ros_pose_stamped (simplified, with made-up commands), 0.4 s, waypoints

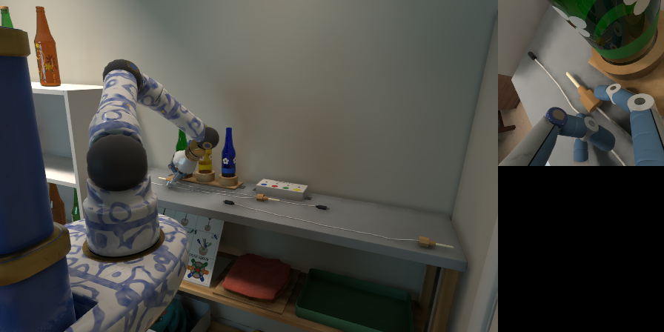R 562 245 31, 14 72 -68, 8 -69 -72, 41, tips 0 28 102, 24 14 147, -25 14 147. Base. Camera -408 -462 424, 89 36 -28, 38 -92 2
pose: {position: {x: 0.5618, y: 0.2447, z: 0.0309}, orientation: {x: -0.917, y: -0.009, z: -0.079, w: 0.391}}
gripper: {position: 0.0406}
thumb: {thumb_x: 0.0000, thumb_y: 0.0283, thumb_z: 0.1023}
index: {index_x: 0.0242, index_y: 0.0140, index_z: 0.1466}
middle: {middle_x: -0.0249, middle_y: 0.0142, middle_z: 0.1466}
base: {forward: 0.0000, left: 0.0000, turn_left: 0.000}

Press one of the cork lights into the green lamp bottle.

pose: {position: {x: 0.5624, y: 0.2457, z: 0.0311}, orientation: {x: -0.917, y: -0.009, z: -0.079, w: 0.391}}
gripper: {position: 0.0101}
thumb: {thumb_x: 0.0000, thumb_y: 0.0282, thumb_z: 0.1015}
index: {index_x: -0.0090, index_y: -0.0047, index_z: 0.1291}
middle: {middle_x: 0.0078, middle_y: -0.0040, middle_z: 0.1292}
base: {forward: 0.0008, left: 0.0000, turn_left: 0.000}
